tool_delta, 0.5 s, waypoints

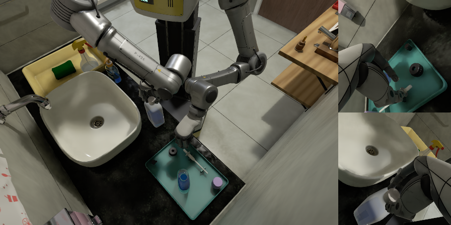R -102 679 480, 0 100 0, -92 0 40, 20, tips 15 31 134, 26 68 135, 7 67 136, -11 47 60. L 33 777 325, 11 96 -26, 74 10 67, 11, tips 15 -29 134, 17 -66 136, 6 -46 80, -11 -43 72. Base. Camera 856, -4 85 52, 100 4 0

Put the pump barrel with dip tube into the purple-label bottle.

R499500503500500500485t498525491i497485495m500490496r500499500 L500500500500500500489t502491500i501511500m500500500r500500500 B500500500
